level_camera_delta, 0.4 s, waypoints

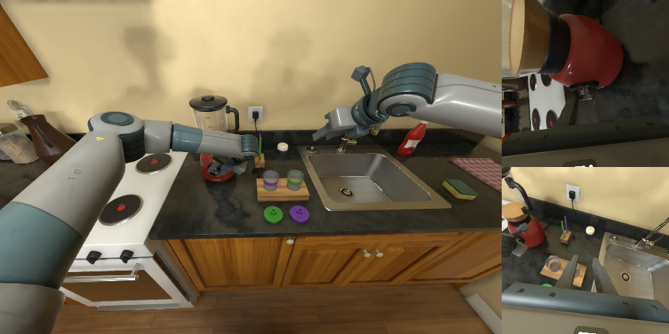R 237 262 497, -14 71 69, 98 0 20, 36. L -163 480 574, -59 72 37, 77 64 -1, 33. Base. Head 0 38. Camera 566, 0 62 79, 100 0 0

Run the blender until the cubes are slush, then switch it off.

R500500500 L500500499500498465467 B500500500
